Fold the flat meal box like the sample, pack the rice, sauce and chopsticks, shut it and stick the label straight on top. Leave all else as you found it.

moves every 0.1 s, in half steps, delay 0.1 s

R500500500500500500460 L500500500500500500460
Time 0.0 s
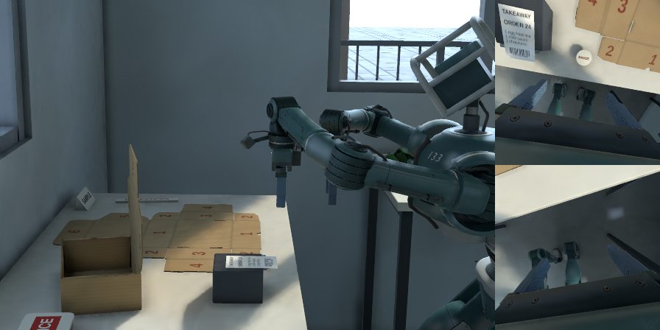C513 R557641762501600500504500600110e596596826 L519623693501600500503500600110e550586627

R500500500500500500460 L516510481500500500460e508494473
R498502500500500500460 L540524453500500500460e520492435
R496502497500500500460 L557534432500500500460e526504413
R496502499500500500460 L562536427500500500460e530514412
R498502500500500500460 L564536429500500500460
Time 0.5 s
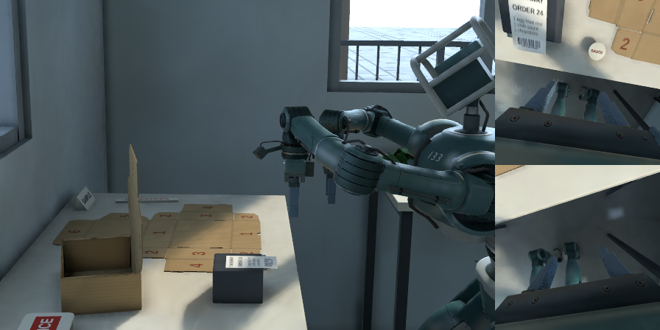C513 R557641762501600500504500600074e595596826 L527628682500600500503500600076e554585616

R498502500500500502460 L564538429500500498460
R498502500500500502460 L562538429500500498460
R496502499500500500460 L562536429498500500460
R496502499500500500460 L562534429498502500460
R496502499500500500467 L562536429500502498464
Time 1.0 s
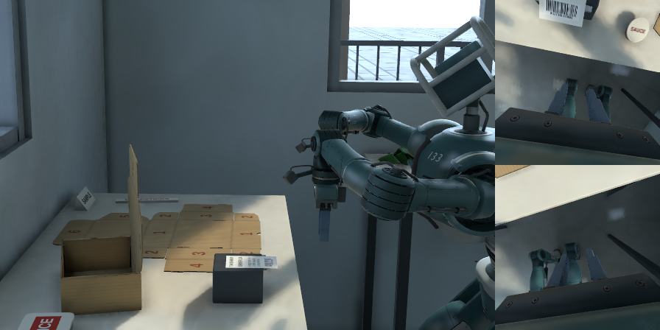C513 R556642762500600500504500600029e595596826 L544638663499600500504500600031e565591594

R498502500 L545528448
L521512478
L503502496498500500500
hold
hold
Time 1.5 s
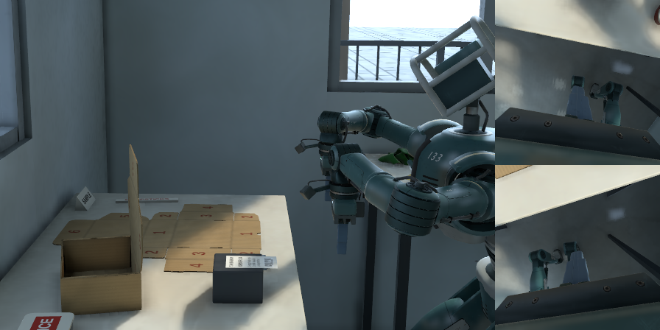C513 R556642762500600500504500600000e595597825 L551642655500600500504500600000e574595583

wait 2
B503497500
B508492501
B514486501
B520481502
L500500500 B525476502
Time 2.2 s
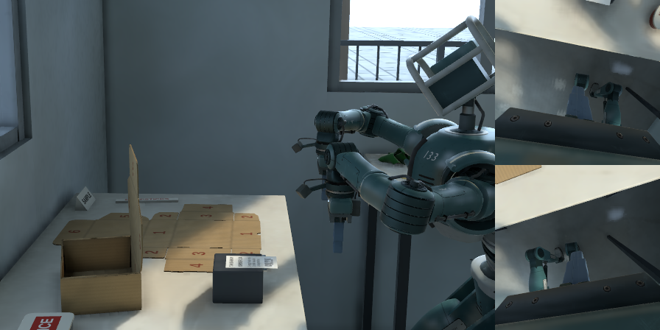C513 R553642765500600500504500600000e592597829 L549642657500600500504500600000e571595586

B529472503
B532469503
B535467503
B536465503
B537463503
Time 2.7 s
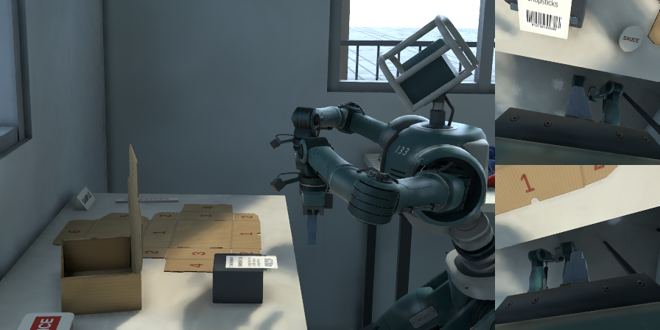C513 R537642780500600500503500600000e575597844 L534642672500600500503500600000e557595601

B538463504
B538464504
B536466503
B533467503
B530470503
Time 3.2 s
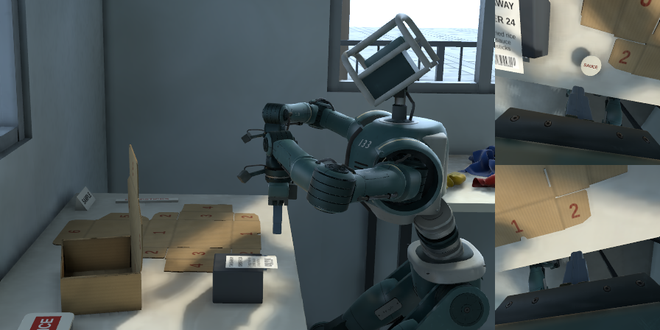C513 R516642798500600500502500600000e554597863 L515642691500600500502500600000e539595620

B527474502
B523479502
B517484502
B511488501
B506494500
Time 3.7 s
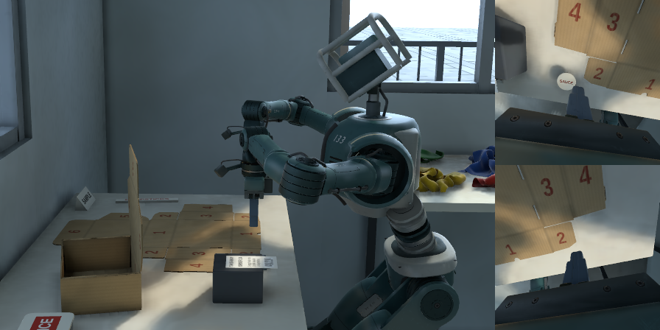C513 R502642811500600500501500600000e540597876 L502642704500600500501500600000e527595633

hold
hold
hold
hold
hold
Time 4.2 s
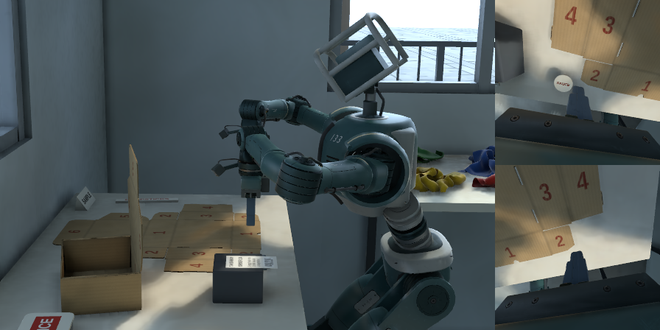C513 R501642812500600500501500600000e538597877 L501642705500600500501500600000e525595634

hold
R489532506 L489530494
R480562510 L480560490
R478578510 L478576489
R482576507 L481574492500498500500
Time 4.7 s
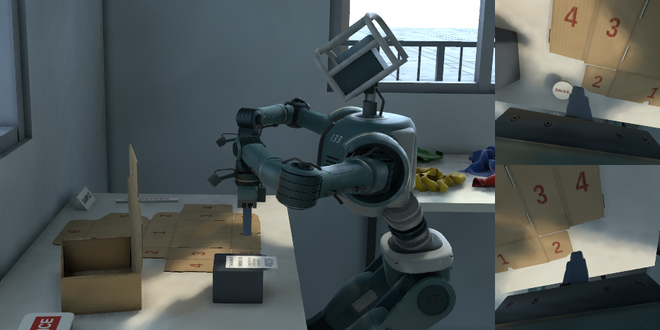C513 R498651814501600500501500600000e538599877 L498650704500600500501500600000e526598634

R489568502500498502500 L488566498
R494556499 L496554501
R498542498 L500540502
R500530498 L499530504
R500516492 L500516510
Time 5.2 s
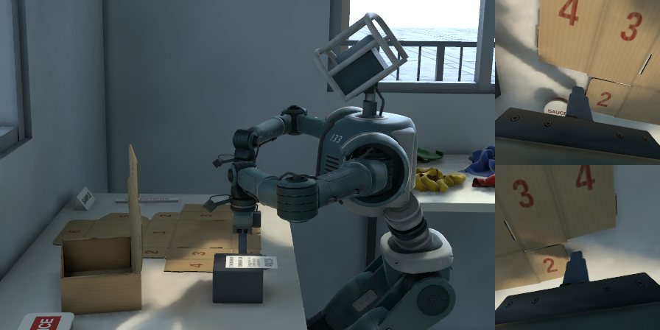C513 R497666814500600500500500600000e537605877 L496665703500600500500500600000e525606634

R499506485 L501506515
R500504482 L501504516
R500504482 L499504516
hold
hold
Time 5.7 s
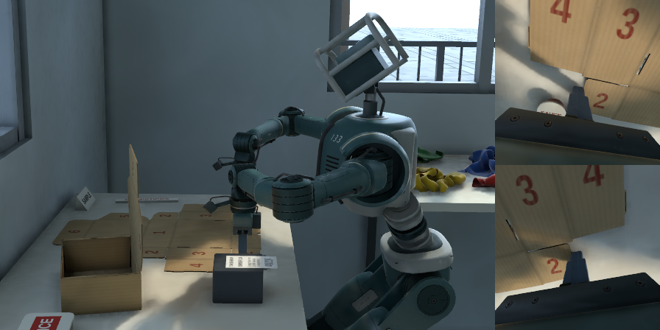C513 R496667812500600501500499600000e535606876 L496666706500600499500501600000e523606636

hold
R500488492e494490499 L500490508e498490500
R500472488e496482497 L500472510e495484503
R502452480 L500452518e492474509
R503448476 L501448525
R501478486 L499480514
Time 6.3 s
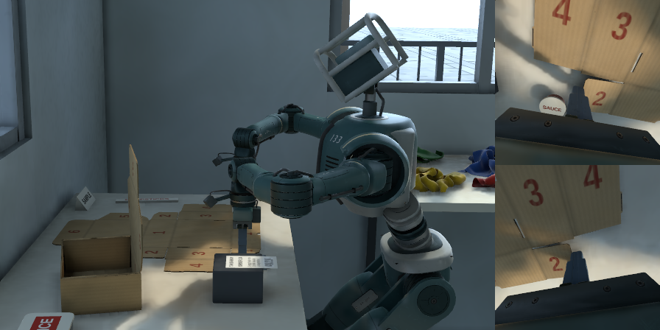C513 R496662811500600501500499600000e534603875 L496661706500600498500502600000e522603637

R499518504 L500518498
R499536514 L500534488
R501532515 L500530488
R500526508 L500526492
R500520498 L500522500
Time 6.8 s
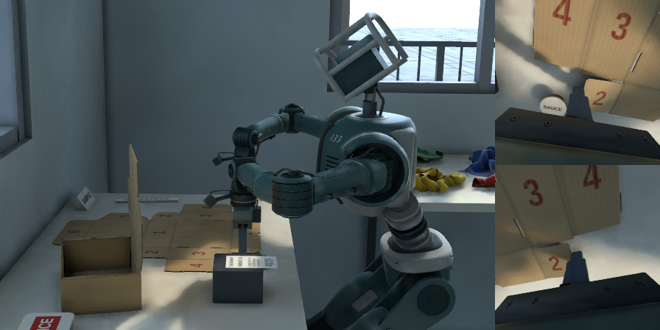C513 R496663812500600500500500600000e535604876 L496663706500600499500501600000e523604636

R500500490 L500500508
R501476484 L499476514
R501458478 L499458522
R500454471 L500454531
R500456461 L500456541
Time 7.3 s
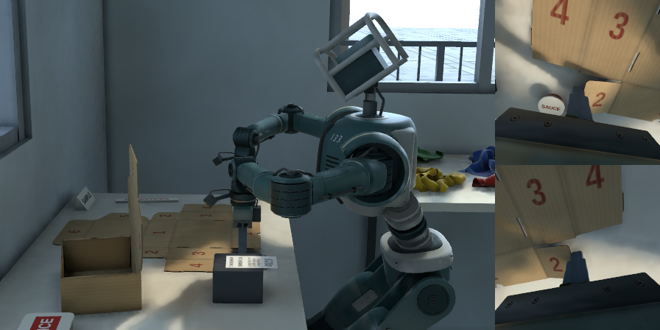C513 R497661810500600500500500600000e533603875 L496661707500600499500501600000e521604637

R502462451 L500464547
R500474441 L500474557
R502488433 L501488566
R500498433 L498498569e458488555
R500510431500500500500e449492449 L500510571
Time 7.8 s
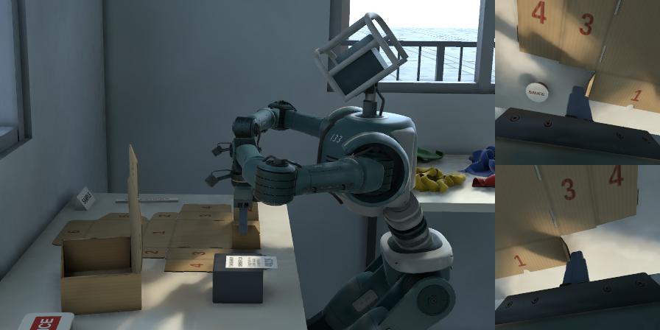C513 R496653797500600500500500600000e523599867 L496652720500600500500500600000e512600647

R500528433 L500526567
R500540441 L500540557
R500546459 L500546541
R501542474 L499544526
R500532488 L500532512
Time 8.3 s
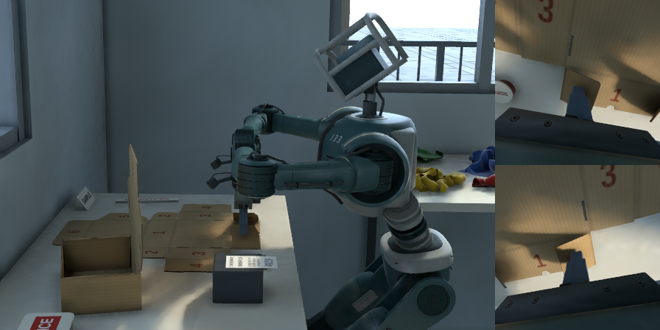C513 R496660781500600500500500600000e512601854 L496660736500600500500500600000e503601662

R499520494 L501520506
hold
R500504500
L500504500
hold
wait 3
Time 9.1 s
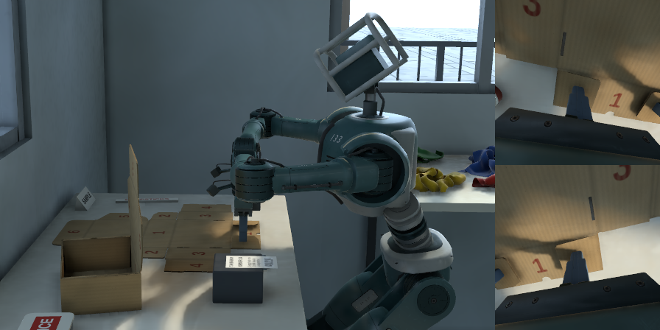C513 R497664779500600500500500600000e510603853 L496664738500600500500500600000e503604663

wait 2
R513504515 L515504517
R528504532 L530504533
R538504545 L538506543
R534504542 L535506540
R523504525 L521504525
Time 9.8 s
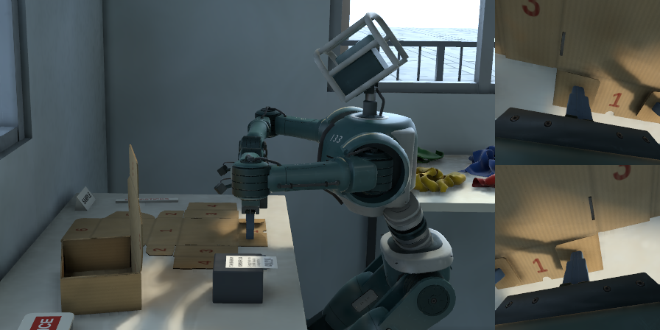C513 R502664786499600500500500600000e515604859 L501664744500600500500500600000e501604668

R508504510
hold
R502504502 L502504500
R502496500 L502498502
R498462491 L498462510
R487424483 L489424516
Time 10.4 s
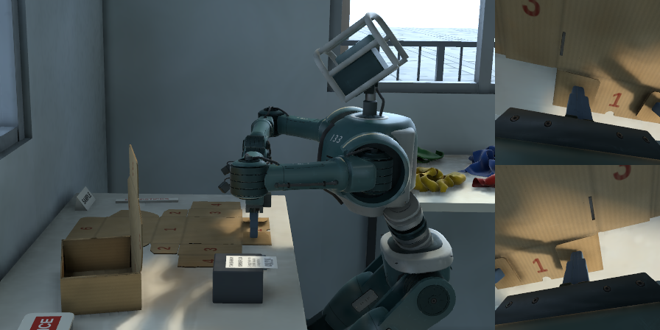C513 R504664788500600500500500600000e517604862 L503664746500600500500500600000e500604672

R462416488 L461416510
R435434499e491466484 L435434499
R413466517e496482491 L414466482
R406490532e500498500 L405490466
R407506546e503506505 L408506452
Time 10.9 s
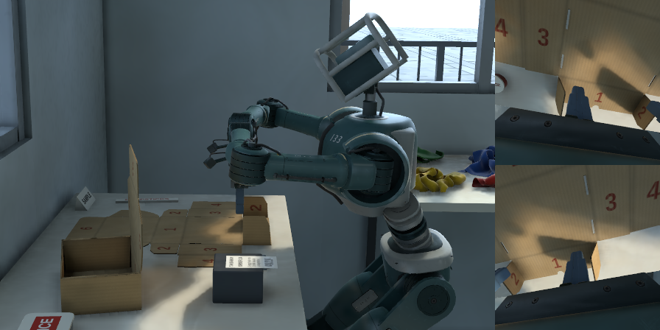C513 R491648787500600500500500600000e515596858 L491647747500600500500500600000e500596673

R411514555 L414512441
R416518562 L418518434
R419520567 L420518432
R423520568 L424520431
R422520570 L427520430
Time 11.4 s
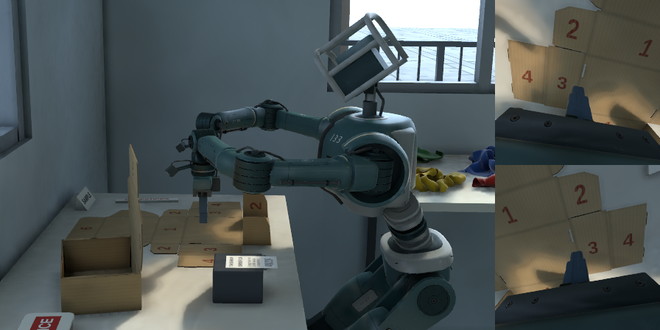C513 R468651802500600500500500600000e516599859 L467650732501600500500500600000e502599665

R422520570 L425520427
R427520567 L427520430
R440516555 L441516441
R455512540 L458512459
R476506519 L478506479
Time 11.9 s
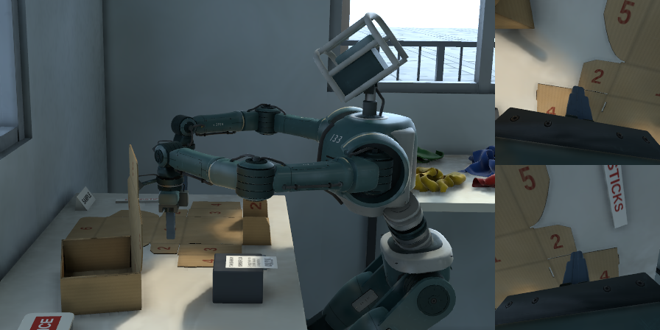C513 R449656819500600500500500600000e514602857 L449656713501600500500500600000e503602662

R493502507
hold
hold
R498540500500498500500 L498540500500498502500
R496574497 L496574499
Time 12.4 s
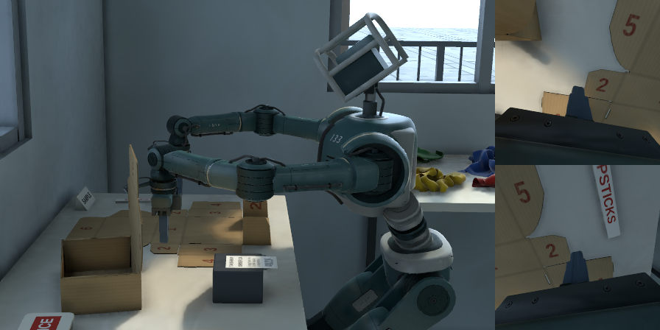C513 R446657822500600500500500600000e513602856 L446656711500600500500500600000e503603662

R498564491 L499562506
R499522485 L499520514
R502504482 L500504518
R501504484 L499504514
R501506486 L500504512
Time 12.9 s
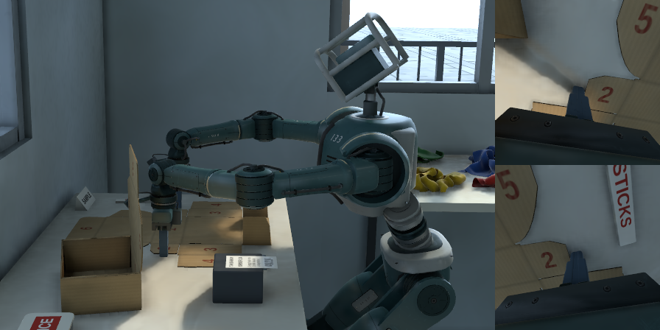C513 R445667821500600500499500600000e512606855 L445666712500600499499501600000e503607664

hold
hold
hold
R500490492 L501490506
R500472488 L500472510
